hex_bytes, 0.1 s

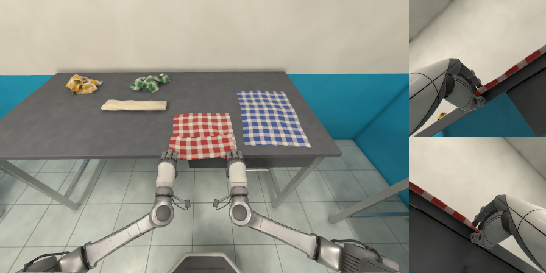R 109 589 407, 0 46 89, 0 -89 46, 14, tips 16 37 134, 25 67 135, 6 69 136, -11 66 132. L -130 588 405, 0 47 88, 0 88 -47, 15, tips 16 -36 134, 25 -67 136, 7 -68 136, -11 -64 132. Base. Head 0 48. Camera 1387, 0 74 67, 100 0 0

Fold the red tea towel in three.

7FF8107F1800800800EA480280F80B8007E97FF8007EC8058007DB8048007F17F0800800800F177FD7F37FE80180C80180080D7FA80080C7FE800800800800800
